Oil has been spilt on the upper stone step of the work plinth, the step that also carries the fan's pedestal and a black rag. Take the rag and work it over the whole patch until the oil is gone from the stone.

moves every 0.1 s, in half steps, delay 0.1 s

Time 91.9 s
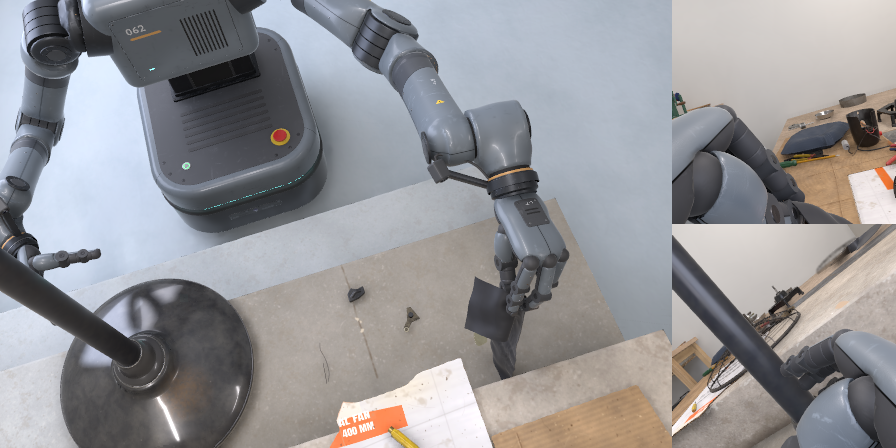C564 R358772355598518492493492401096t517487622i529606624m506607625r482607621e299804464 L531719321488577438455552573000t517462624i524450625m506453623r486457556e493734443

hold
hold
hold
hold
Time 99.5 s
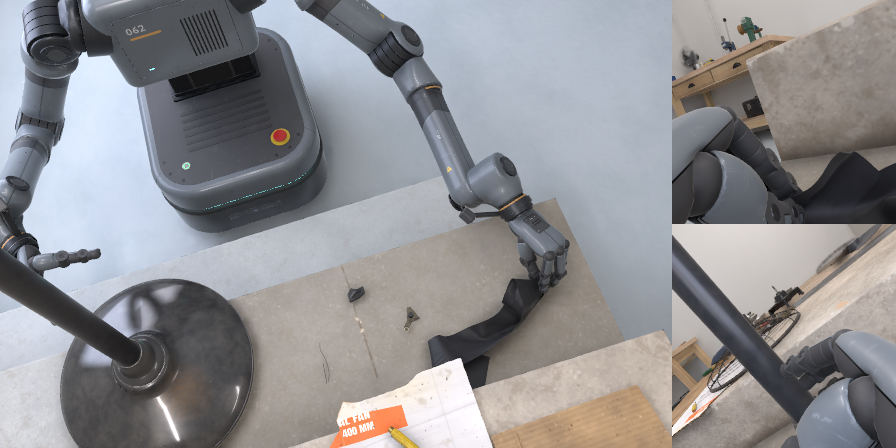C564 R358772355598518492493492401096t517487622i529606624m506607625r482607621e299804464 L561817363512579440432551553000t517462624i524449625m506453624r486457556e497790484

L537464531
L524450526
L514440520
L507436515
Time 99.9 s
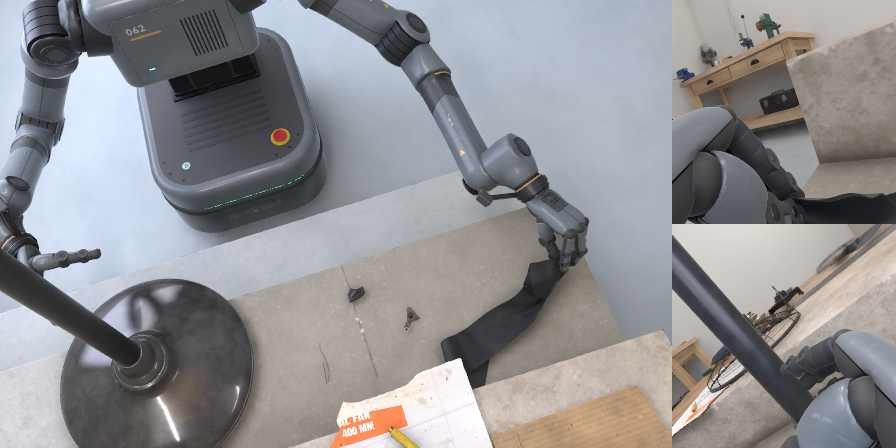C564 R358772355598518492493492401096t517487622i529606624m506607625r482607621e299804464 L569809371516579440430551549000t518462624i524449625m506453624r486457556e501787489

L506436513
L504436512
L502434511e526458523
L501432513
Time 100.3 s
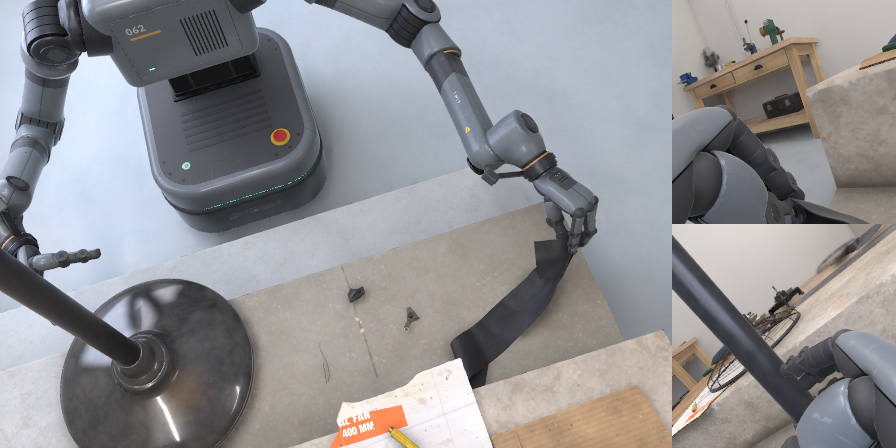C564 R358772355598518492493492401096t517487622i529606624m506607625r482607621e299804464 L571796374516579441430551549000t518462624i524449625m506453624r486457556e506780495

L499432513
L498432512
L495430513
L495428513
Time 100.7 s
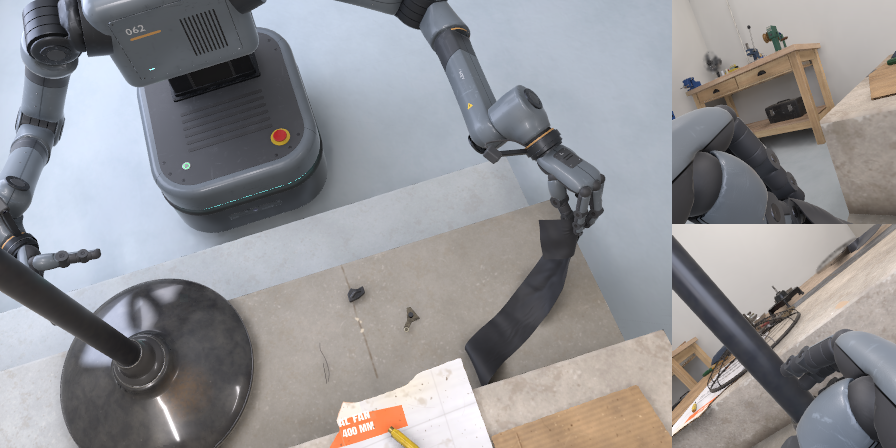C564 R358772355598518492493492401096t517487622i529606624m506607625r482607621e299804464 L571783376516579440429551549000t518462624i524449625m506453624r486457556e511771499

L494430510
L494430510
L493430512
L495430513t501480493i499512495m500506497e512452513
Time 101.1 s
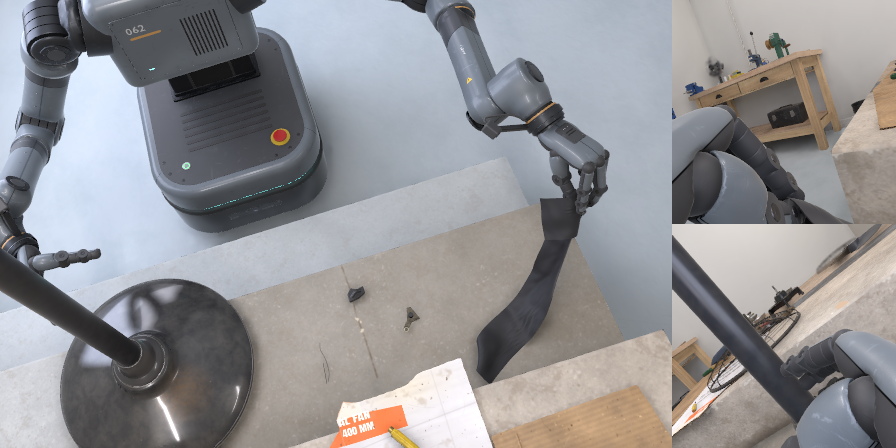C564 R358772355598518492493492401096t517487622i529606624m506607625r482607621e299804464 L570765379516579440430551549000t518462624i524449625m506453624r486457556e514763502

L495430513t502477491i499514494m500508495e511452511
L493430512t502474489i499515493m500509494
L496440509t503472487i499517492m500510493
L497456507t502479492i499514495m500507496
